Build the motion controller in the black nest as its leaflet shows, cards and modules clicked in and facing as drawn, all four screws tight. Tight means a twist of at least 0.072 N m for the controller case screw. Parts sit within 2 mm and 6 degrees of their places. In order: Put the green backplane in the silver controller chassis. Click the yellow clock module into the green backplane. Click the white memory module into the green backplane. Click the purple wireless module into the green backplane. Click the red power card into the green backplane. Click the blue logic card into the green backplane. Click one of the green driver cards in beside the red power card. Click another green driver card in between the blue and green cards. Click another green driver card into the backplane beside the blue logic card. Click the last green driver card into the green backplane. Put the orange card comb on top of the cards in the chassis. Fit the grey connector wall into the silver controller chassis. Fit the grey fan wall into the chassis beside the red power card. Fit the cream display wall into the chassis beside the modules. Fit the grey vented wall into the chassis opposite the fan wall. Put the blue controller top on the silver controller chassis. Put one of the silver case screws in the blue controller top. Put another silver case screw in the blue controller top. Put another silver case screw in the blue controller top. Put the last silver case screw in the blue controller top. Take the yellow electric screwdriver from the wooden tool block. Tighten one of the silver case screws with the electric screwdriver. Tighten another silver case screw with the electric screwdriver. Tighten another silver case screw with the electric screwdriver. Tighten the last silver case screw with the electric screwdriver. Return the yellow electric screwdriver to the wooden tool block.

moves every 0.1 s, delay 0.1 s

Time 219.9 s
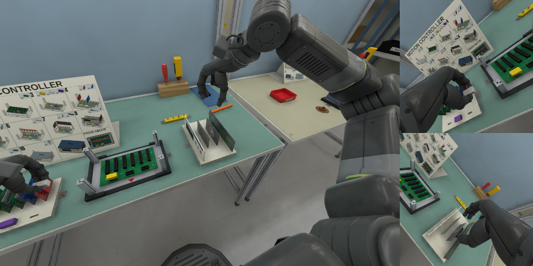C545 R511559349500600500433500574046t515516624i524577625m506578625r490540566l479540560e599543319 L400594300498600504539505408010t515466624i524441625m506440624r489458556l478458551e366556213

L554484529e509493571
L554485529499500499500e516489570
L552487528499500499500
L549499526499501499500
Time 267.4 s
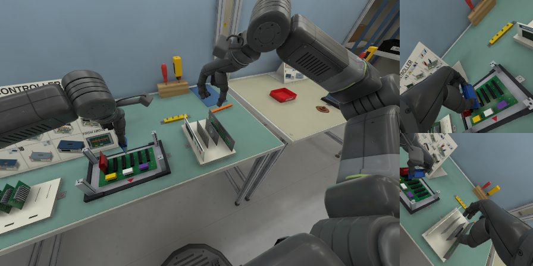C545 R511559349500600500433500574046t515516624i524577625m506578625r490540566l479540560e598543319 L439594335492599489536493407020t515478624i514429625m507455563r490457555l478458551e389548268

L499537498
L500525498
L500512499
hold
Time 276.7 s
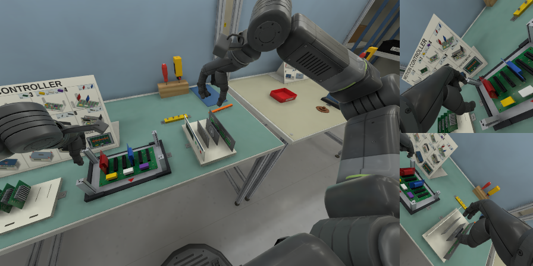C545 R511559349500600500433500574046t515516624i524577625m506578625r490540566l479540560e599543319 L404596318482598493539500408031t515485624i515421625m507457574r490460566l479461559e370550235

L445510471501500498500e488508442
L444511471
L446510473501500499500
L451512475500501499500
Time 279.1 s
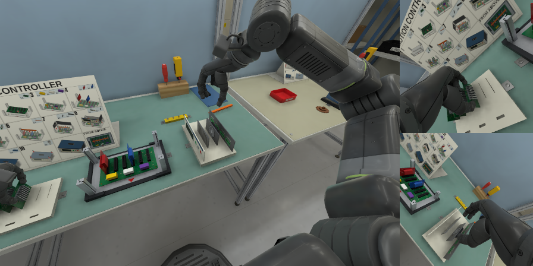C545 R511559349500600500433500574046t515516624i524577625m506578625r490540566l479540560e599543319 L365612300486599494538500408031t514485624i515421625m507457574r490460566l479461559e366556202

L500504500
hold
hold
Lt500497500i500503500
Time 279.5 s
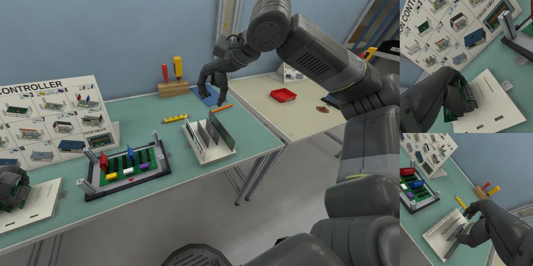C545 R511559349500600500433500574046t515516624i524577625m506578625r490540566l479540560e599543319 L365614300486599494538500408031t514485624i515421625m507457574r490460566l479461559e366557203

Lt500495500i500505500
Li500505500
Lt500496500i500505500
Lt500496500i500505500
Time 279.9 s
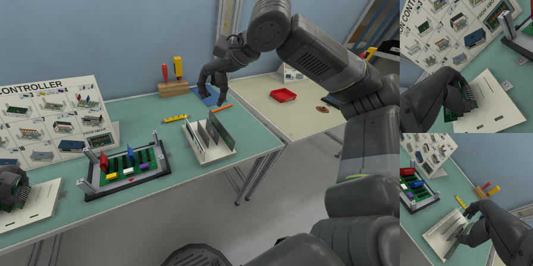C545 R511559349500600500433500574046t515516624i524577625m506578625r490540566l479540560e599543319 L365614300486599494538500408024t515481624i515426625m507457574r490460566l479461559e366557203

Li500505500
hold
Lt501486497i502515497m500500498r500500498l500500498
L501499499t503475493i504524492m500500497r500500497
Lt503472492i504527491m500500497l501500497
L501498499t503471491i504529490m500500497r500500497
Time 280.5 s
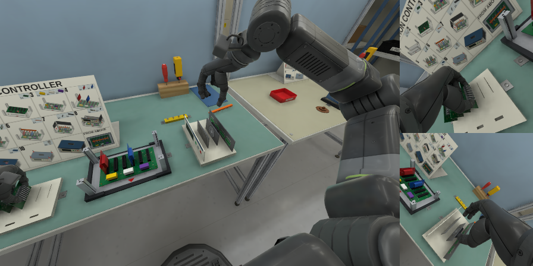C545 R511559349500600500433500574046t515516624i524577625m506578625r490540566l479540560e599543319 L365614299486599494538500408020t515478624i516429625m507457572r490460564l479461558e366557202

L501494500m500500497r500500497l501500498
L501489500m500500497r500500497l500500498
L501486499t502472491m500500497r500500497l500500498
L501487499
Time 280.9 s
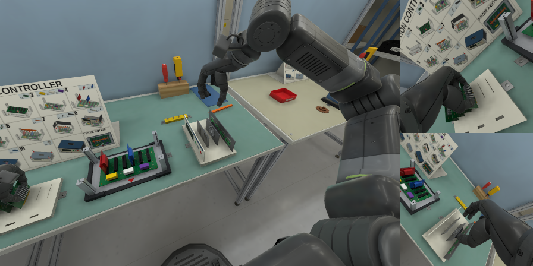C545 R511559349500600500433500574046t515516624i524577625m506578625r490540566l479540560e599543319 L365612300486599494538500408020t515478624i515429625m507457568r490460560l479460555e366556202

L501492500m500500497r500499497l500499498
hold
hold
Lm500499498r499499499l500499498
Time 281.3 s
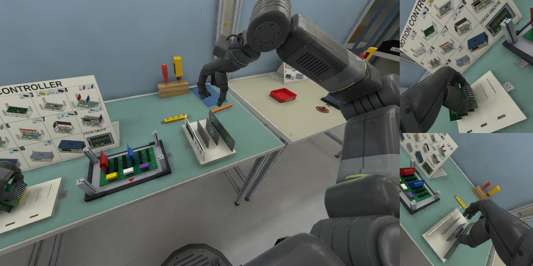C545 R511559349500600500433500574046t515516624i524577625m506578625r490540566l479540560e599543319 L365609300486599494538500408020t515478624i515429625m507457565r491459557l479460552e366556202

hold
L501494500
L503485500m500499499r500499499
L512475506500500499500
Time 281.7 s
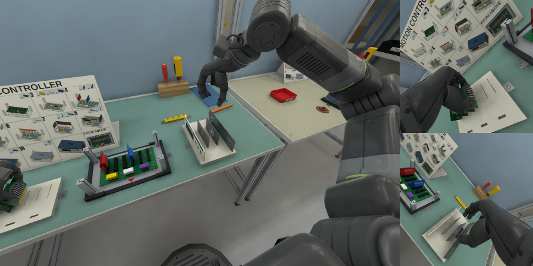C545 R511559349500600500433500574046t515516624i524577625m506578625r490540566l479540560e599543319 L366607300486599494538500408020t515478624i515429625m507456563r490458556l478459551e366555202

L527469514e498490520
L542469521499500499500e499486535
L551470526498500499500
L555472528498499498500
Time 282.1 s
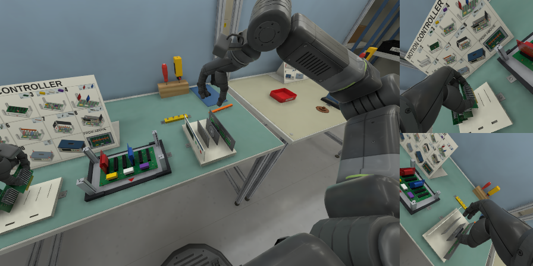C544 R511559349500600500433500574046t515516624i524577625m506578625r490540566l479540560e599543319 L381595308488599493538498408021t515478624i515429625m507455562r490458556l478459551e366551215

L556474529
L557473529499500498500e513483557
L557473528498500498500e518481557
L557478528498500498500e522481555
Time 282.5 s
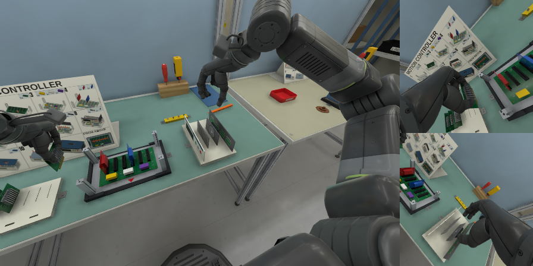C545 R511559349500600500433500574046t515516624i524577625m506578625r490540566l479540560e599543319 L404584319490599491539495408021t515478624i515429625m507455562r490458556l478459551e371544237

L557486528499500498500e527485554
L547505523499500498500e524497544
L532525516e516507529
L517543508
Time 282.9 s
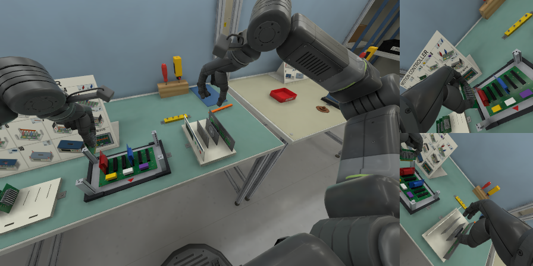C545 R511559349500600500433500574046t515516624i524577625m506578625r490540566l479540560e598543319 L423585329492599489539493408021t515478624i515429625m507455562r490458556l478459551e380542255

L506550502
L501544499
L500532498
L499519498
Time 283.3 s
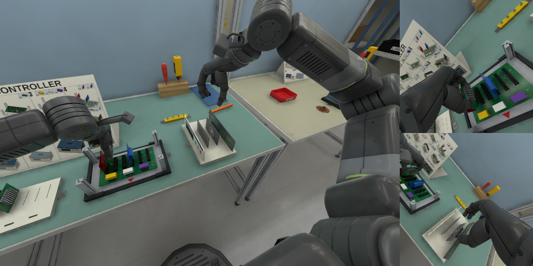C545 R511559348500600500433500574046t515516624i524577625m506578625r490540566l479540560e599543319 L425603330492599489539493408021t515478624i515429625m507455562r490458556l478459551e381551257

hold
hold
L500499499
hold
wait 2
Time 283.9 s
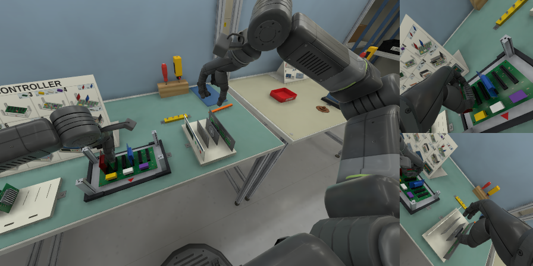C545 R511559349500600500433500574046t515516624i524577625m506578625r490540566l479540560e599543319 L425606330493599489539493408021t515478624i515429625m507455562r490458556l478459551e380552257

hold
L499499498
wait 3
L499499499500499500500
L499500499t504472491r500499500
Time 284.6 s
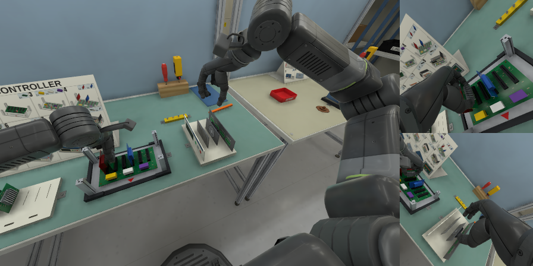C545 R511559349500600500433500574046t515516624i524577625m506578625r490540566l479540560e599543319 L425606330493599489539493408021t515478624i515429625m507455562r490458556l478459551e380552257

L500501499
L500502499
L500502499
L499501500
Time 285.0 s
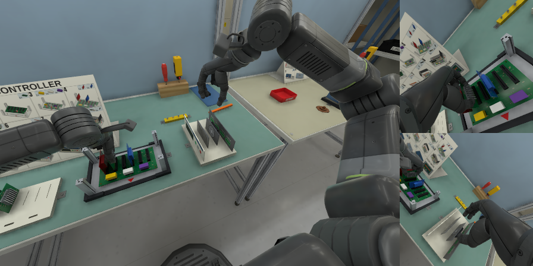C545 R511559349500600500433500574046t515516624i524577625m506578625r490540566l479540560e599543319 L425607330493599489539493408021t516478624i515429625m507455562r490457556l478459551e380553257

L499501501
L499501501
L500501499501500501500
L501501497503500501500
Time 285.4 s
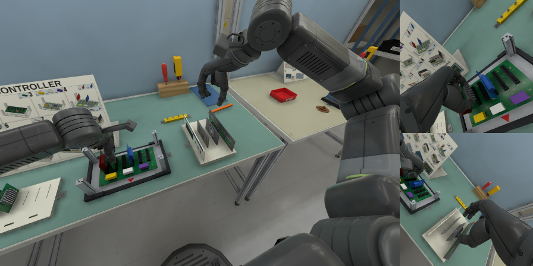C545 R511559349500600500433500574046t515516624i524577625m506578625r490540566l479540560e599543319 L424607330492599489539493408021t516478624i515429625m507455562r490457556l478459551e380553257

L501502496505500502500t502472491
L500502496505500502500
L500502496
hold
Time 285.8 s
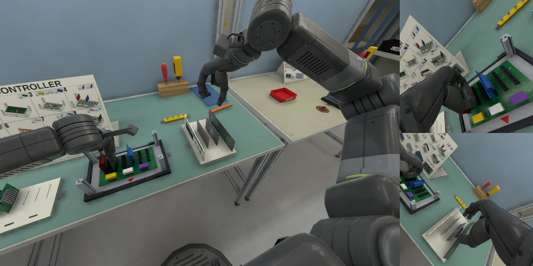C545 R511559349500600500433500574046t515516624i524577625m506578625r490540566l479540560e598543319 L425607330490599495539500408020t516478624i515429625m507455562r490457556l478459551e379554257

hold
hold
L499498498
L498495498499500500500e500494500
L498494499496500499500t501472491e501492501
